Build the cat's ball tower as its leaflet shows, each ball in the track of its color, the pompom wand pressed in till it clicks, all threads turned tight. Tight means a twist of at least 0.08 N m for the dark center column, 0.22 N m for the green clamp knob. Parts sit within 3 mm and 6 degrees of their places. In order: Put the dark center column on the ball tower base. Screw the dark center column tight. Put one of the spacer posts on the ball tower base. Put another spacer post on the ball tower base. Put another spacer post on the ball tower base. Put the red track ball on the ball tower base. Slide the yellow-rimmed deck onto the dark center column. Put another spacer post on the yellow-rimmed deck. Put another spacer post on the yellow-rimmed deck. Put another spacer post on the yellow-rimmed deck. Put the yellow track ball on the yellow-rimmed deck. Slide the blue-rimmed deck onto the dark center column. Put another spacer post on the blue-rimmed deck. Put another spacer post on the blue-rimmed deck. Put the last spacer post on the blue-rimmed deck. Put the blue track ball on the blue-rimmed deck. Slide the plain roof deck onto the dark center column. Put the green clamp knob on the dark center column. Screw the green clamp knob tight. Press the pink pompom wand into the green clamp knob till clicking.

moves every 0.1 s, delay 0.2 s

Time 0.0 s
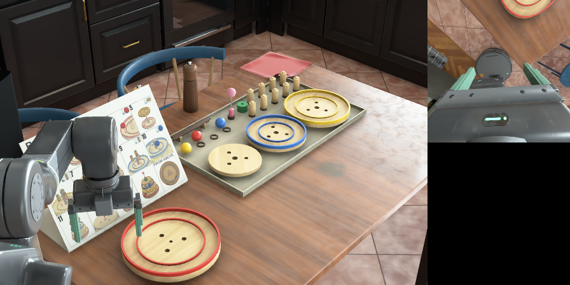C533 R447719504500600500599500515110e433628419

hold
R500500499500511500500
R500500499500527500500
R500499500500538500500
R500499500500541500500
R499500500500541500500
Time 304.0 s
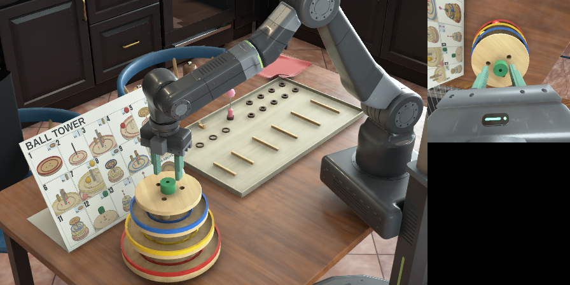C533 R473729572501600502591500458046e552627591

R515508554504503497500
R515508554505502497500
R515508554505502497500
R515508553505503497500
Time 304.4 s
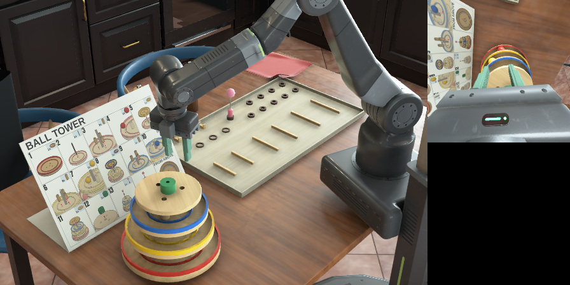C533 R478730593506599508589499454043e553624599

R514508553505503497500
R514508553505502497500
R515507553505502497500
R515507553505502497500
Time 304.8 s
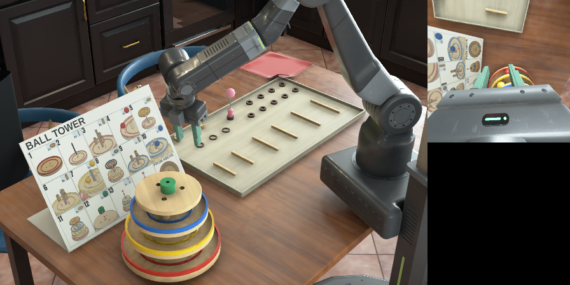C533 R484734616511598515587498451043e553622607

R515507553505503497500
R515508553505503497500
R515508553505502497500
R515508553505502497500
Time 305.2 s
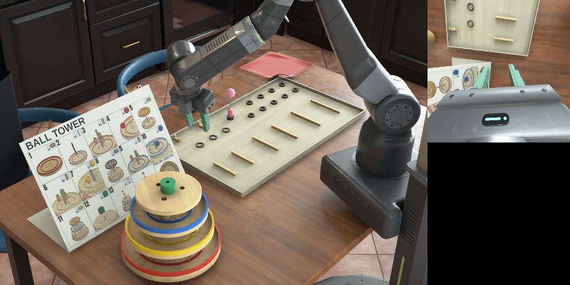C533 R490737639516596521585498447043e552622616

R515508553505503497500
R515507553505503497500
R515507553505502497500
R515507552505502497500
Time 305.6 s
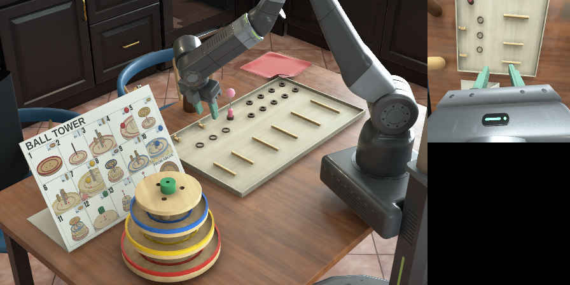C533 R495741662521594527583497444043e549624625

R515507552506502497500
R514507552506502497500
R514507552505503497500
R515507553505503497500
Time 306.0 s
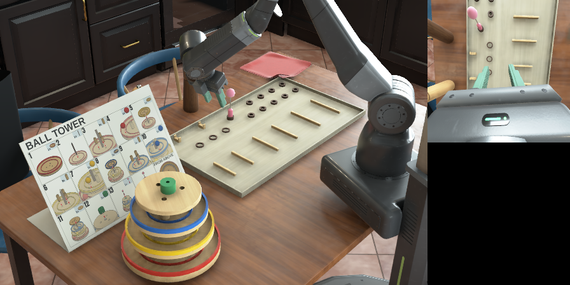C533 R501744685526591533581498441043e546627636

R516507553505502497500
R515507552505502497500
R514511550505503497500
R513517546506503497500
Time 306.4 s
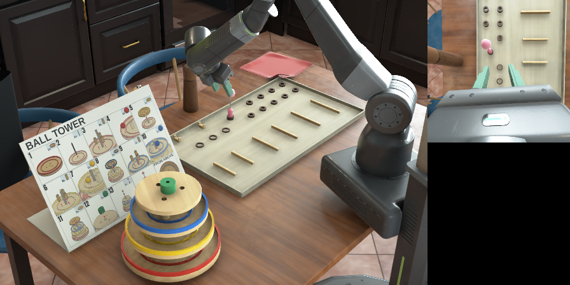C533 R507748708532587537578498438043e543632648

R510529532506502497500
R505540516505502497500
R502538504504501498500
R501527500
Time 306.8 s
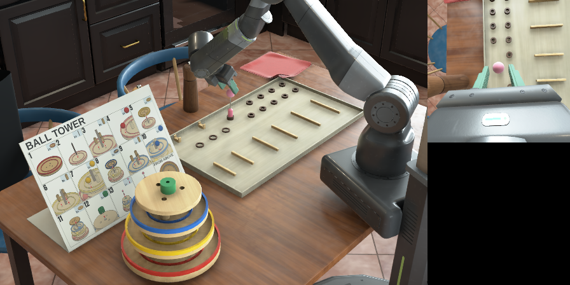C533 R511758725538583542575499434043e539641660

R501513499
hold
hold
hold
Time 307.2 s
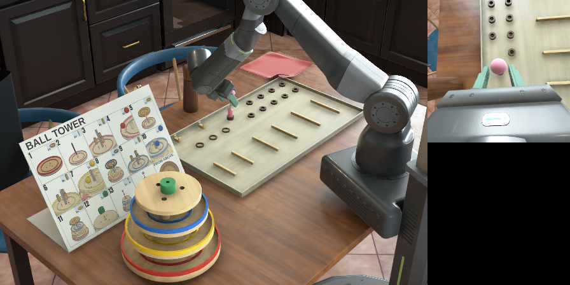C533 R511768725539581544575500434043e534650663

R502512500500501500500
R504524501
R503525501
R502516500
R501508499
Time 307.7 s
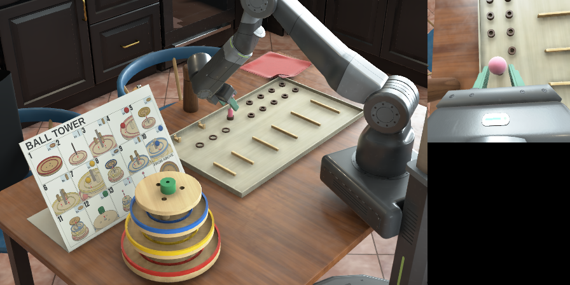C533 R512773726540581544574499433043e532654664

hold
hold
R501499500500500501460
R501499500500500501460
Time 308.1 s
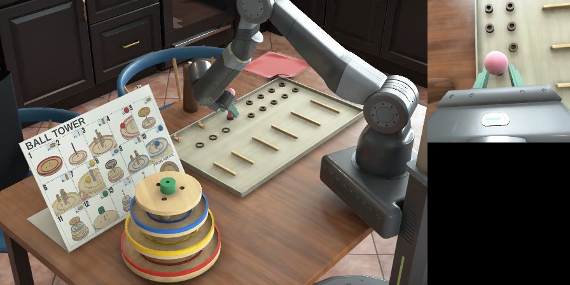C533 R512778726540581544574500433043e530657666

R501499500500500500460
hold
hold
R501499499501500500477
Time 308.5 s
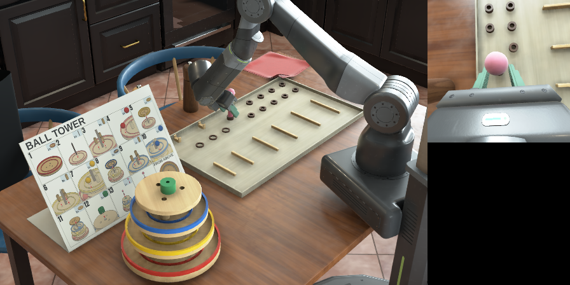C533 R512778726539581544574500433033e530657666

hold
hold
R501498500
R501489500
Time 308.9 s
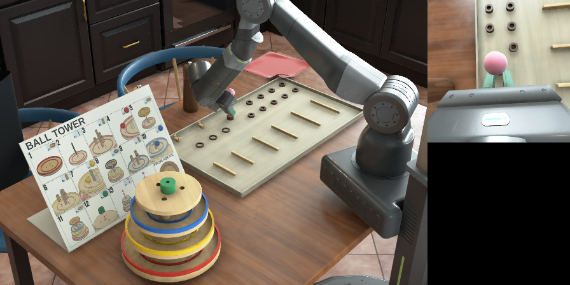C533 R512778726539581544574500433015e530657665

R501479499
R499473492500498500500
R497472483500496500500
R493476469500495500500
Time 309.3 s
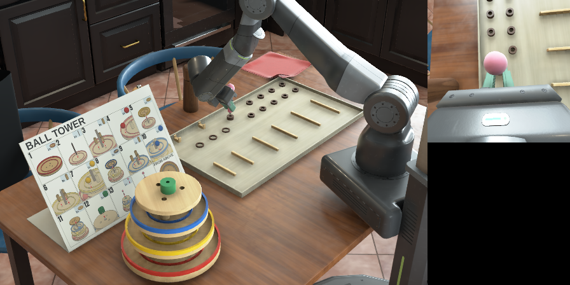C533 R512773725539581544575500433015e532654664

R490481457500494500500
R488484451500494500500
R488485450499494500500
R488485450499494500500
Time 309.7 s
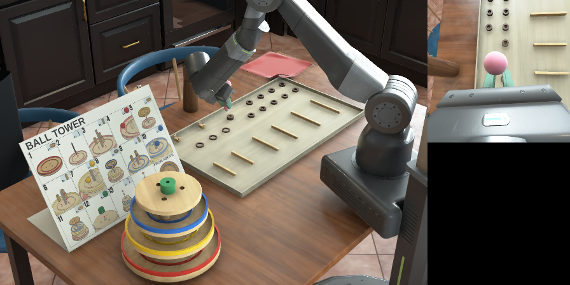C533 R508763711535580548580501440015e534644654

R487485450500494500500
R487485450500494500500
R488485451499494500500
R488485451499494500500
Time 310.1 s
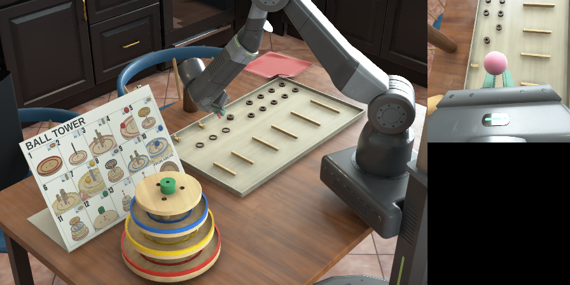C533 R502757689531581551585501448015e535638639

R488485450500494500500
R488485450500494500500
R488485451500494500500
R487485451499494500500
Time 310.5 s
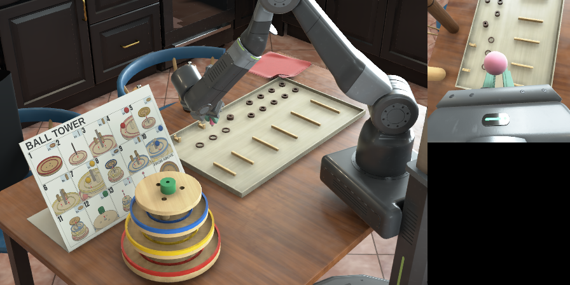C533 R497751667526581553590500456015e538633625

R487485450499494500500
R487485451500494500500
R487485451500494500500
R488485451500494500500
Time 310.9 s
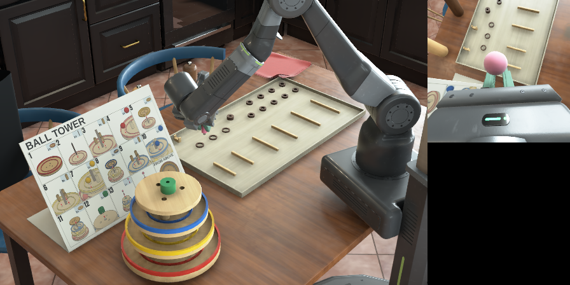C533 R492744646521581555594500465015e542630612

R488485450499494500500
R487485451499494500500
R487486451500494500500
R487486451500494500500
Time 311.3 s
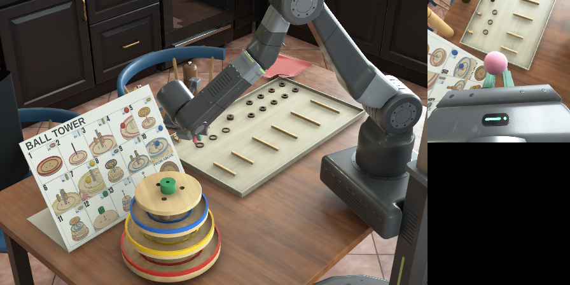C533 R486738624515581557596500473015e545630601

R487485451500494500500
R488485451500494500500
R488486451500494500500
R487486451500494500500
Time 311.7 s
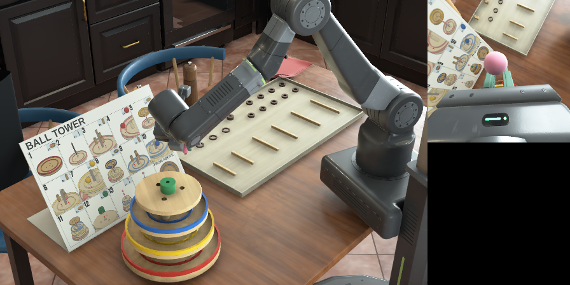C533 R481732603510581558598500482015e547631590

R487485452499494500500
R487485453499494500500
R488487456500494500500
R492497467500496500500
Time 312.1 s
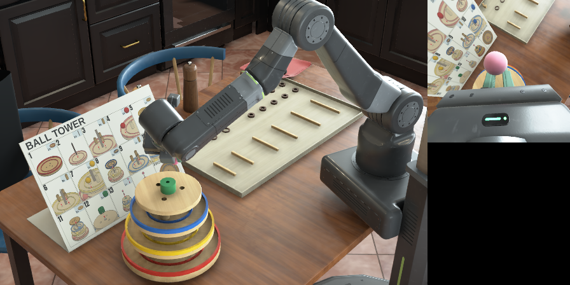C533 R475726581505581559600500491015e548636580

R496505481500498500500
R498505494
hold
hold
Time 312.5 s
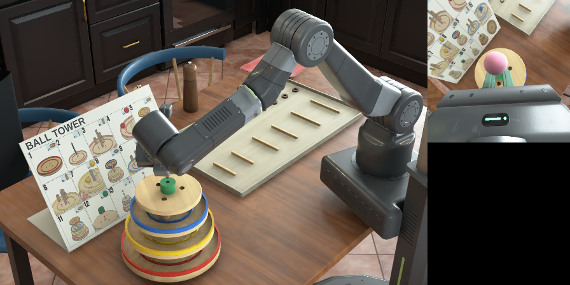C533 R472725568502581559600500497015e547641573

R501499501
hold
hold
R500500503
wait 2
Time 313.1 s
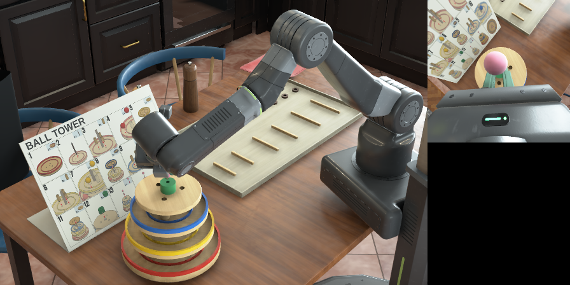C533 R472725568502581559600500497015e546642572

hold
R502504501499499500500
R503508501
R503509501499500500500
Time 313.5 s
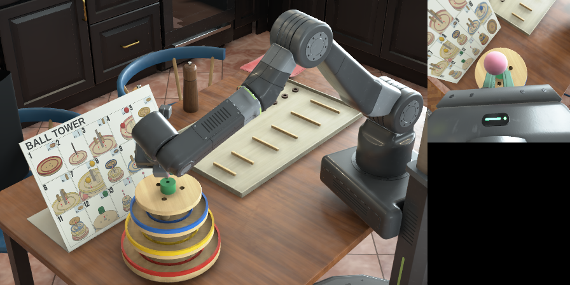C533 R472725569502581559600500497015e546642572

R501508500
R501508500
hold
hold
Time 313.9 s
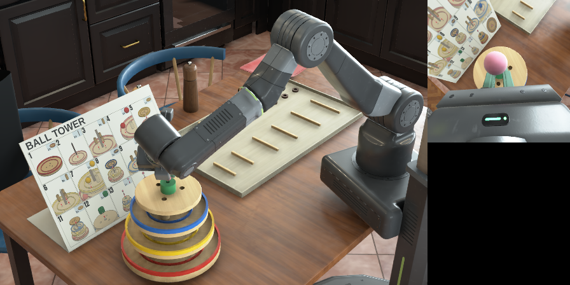C533 R473727569501581559600500497015e546642572

R501508501
R501506501
R501500501
R501496501
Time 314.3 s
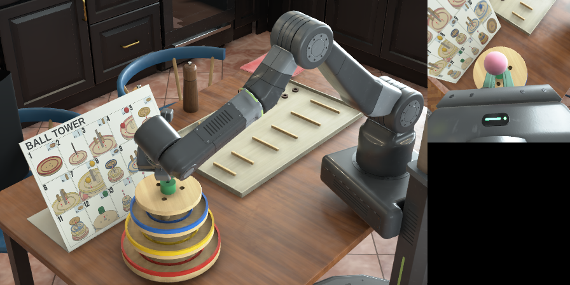C533 R473727568501580559600500497015e546643572

hold
hold
hold
hold
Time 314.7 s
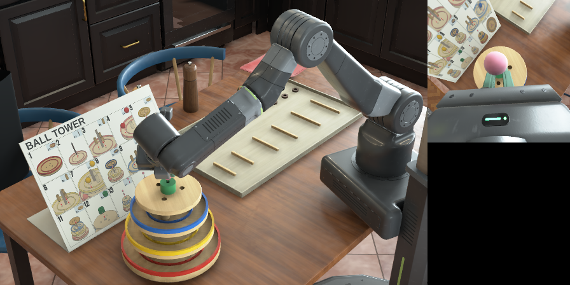C533 R473726568502581558600500497015e547642572

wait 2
R500502501
R500506500
R500507500
R500506501
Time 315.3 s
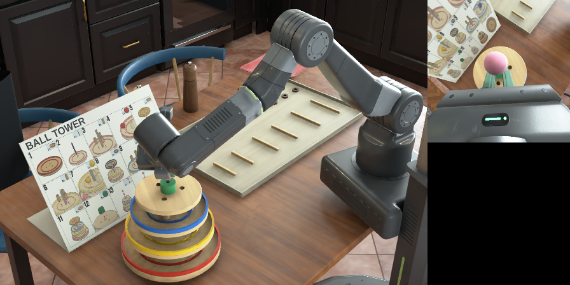C533 R473727568502581558600500497015e547642572

hold
R501501501
hold
hold
R501503502
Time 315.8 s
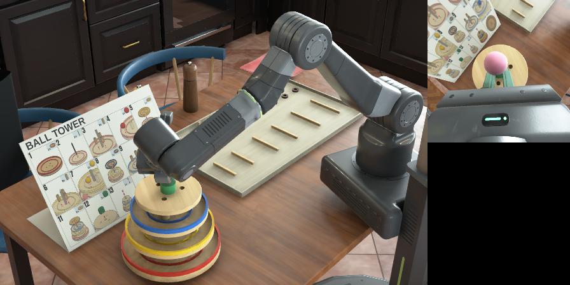C533 R472729568502581558600500497015e546643572

R501505502
R501508502
R501510502
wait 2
R500506502
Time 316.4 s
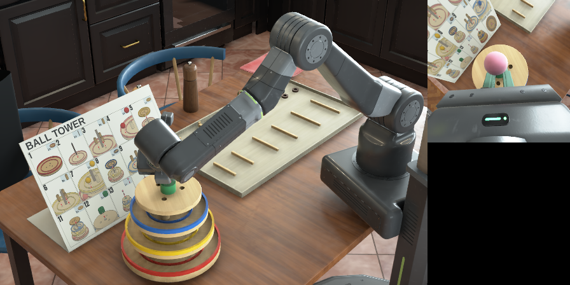C533 R473729568501581559600500497015e546643571

R500503502
R500502502
hold
hold
hold
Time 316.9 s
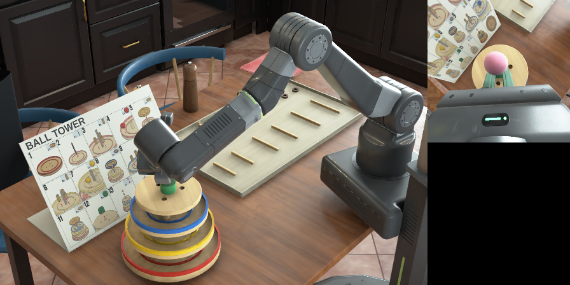C533 R473729568502581559600500497014e546643571

R500500501
R500498501
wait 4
R500499501499500500529
hold
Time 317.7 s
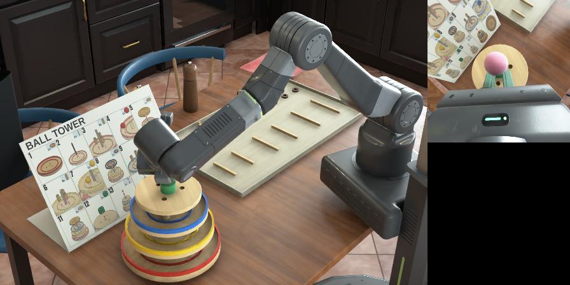C533 R473729568502581558600500497014e546643572

hold
hold
R501500502
hold
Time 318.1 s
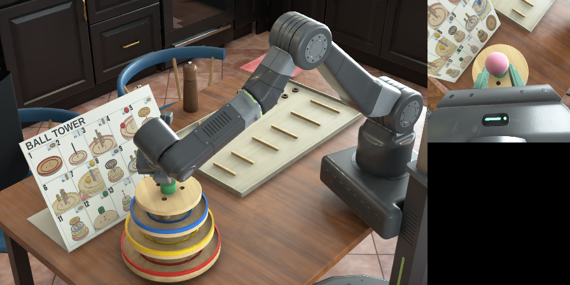C533 R472729568502582558600500497043e546643572

R501498500
R501490494
R500480488
R499472484
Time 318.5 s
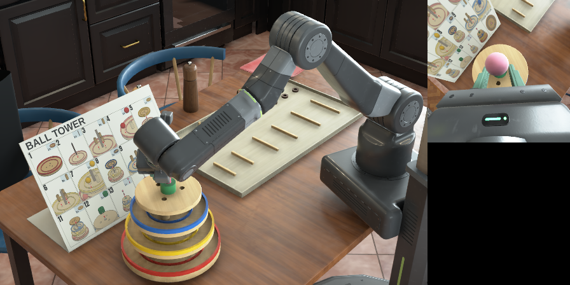C533 R472729568502582558600500497043e546643572

R499468482
R500462480
R500457479
R499455479
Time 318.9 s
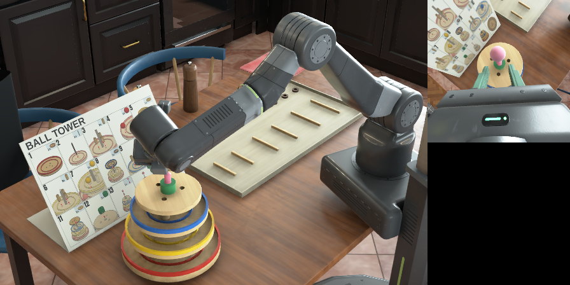C533 R472717560502582558600500497043e548642570

R499458480
R500469485
R501484493
R501494499
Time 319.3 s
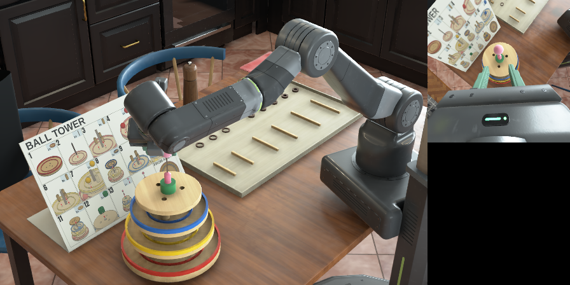C533 R472698551502582557600500497043e549644566

hold
hold
hold
hold
hold
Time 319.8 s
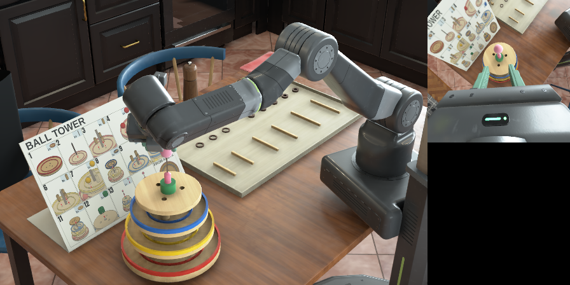C533 R472696549502582558600500497043e548646565

R500500503
hold
hold
hold
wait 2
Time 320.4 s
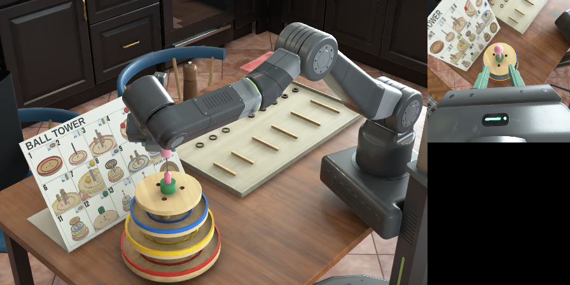C533 R472696550502582558600500497043e548646565

hold
hold
hold
hold
